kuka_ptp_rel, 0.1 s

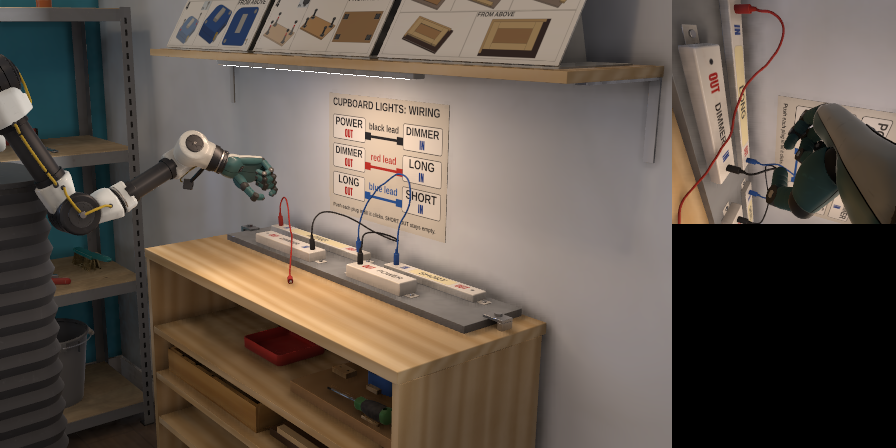R joints 21 6 93 -26 -58 -31, 581 -381 156, 26 -76 -60, 96 28 6, 13, tips 18 27 106, 18 66 108, 6 44 74, -10 40 66, -21 39 60. Torso joints 438. Base. Camera -561 -1989 568, 63 74 -24, 77 -64 0

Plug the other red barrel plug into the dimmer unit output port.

PTP_REL {A1 0.18, A2 1.53, A3 -1.37, A4 -1.52, A5 -1.27, A6 4.05}
GRIP(12.8)
